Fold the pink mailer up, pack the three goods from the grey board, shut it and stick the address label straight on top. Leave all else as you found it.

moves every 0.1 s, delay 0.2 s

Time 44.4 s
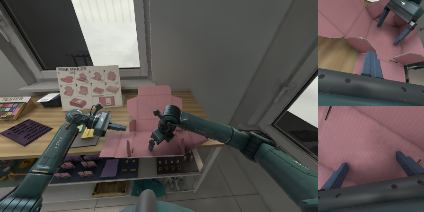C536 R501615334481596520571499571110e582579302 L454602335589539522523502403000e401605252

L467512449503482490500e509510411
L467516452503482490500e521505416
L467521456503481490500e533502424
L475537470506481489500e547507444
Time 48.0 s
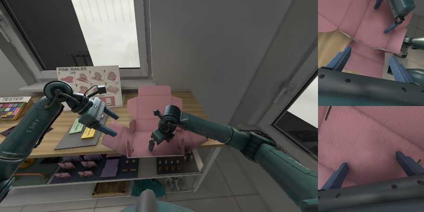C536 R500615334481596520571499571110e581579302 L459584331544590507513501401101e393575279

hold
hold
hold
L501501501500501500500
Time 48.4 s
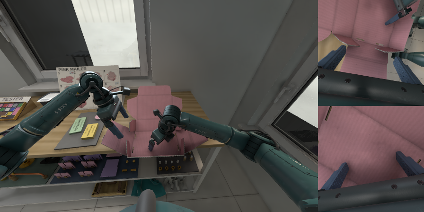C536 R500615334481596520571499571110e581579302 L462586332531595502506500400110e396568286

hold
L503511509499500500500e501497502
L507529524496500499500e509498508
L508533522495501499500
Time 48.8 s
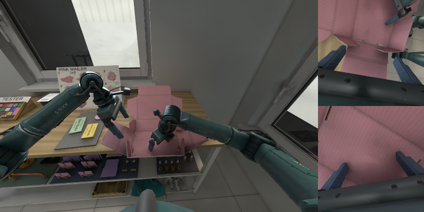C536 R500615334481596520571499571110e581579302 L463587332530595501505500400110e396567286

L505520501496501500500
L502508484
L500507479500500500500
L502509485502500500485
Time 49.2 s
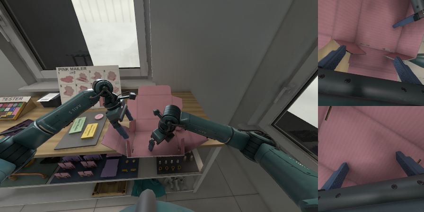C536 R500615334481596520571499571110e581579302 L465596336531595496504495400110e398569287

L504509494502500500500
L507508501501500500473
L508508503501500500500
L507509502500500500478
